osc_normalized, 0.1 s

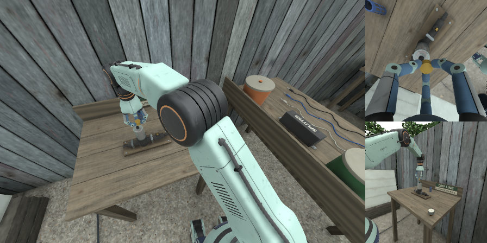R 490 379 218, -1 0 -100, -94 -35 1, 21, tips 0 -18 146, 17 10 146, -16 9 146. Base. Camera 50 202 699, 65 -7 -76, -10 -99 0

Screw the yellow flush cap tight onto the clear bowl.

[0.004, 0.010, 0.005, 0.006, 0.003, 0.021, 0.91, 0.000, 0.000, 0.000, 0.000, 0.000, 0.000, 0.000, 0.000, 0.000, 0.000, 0.000, 0.000]
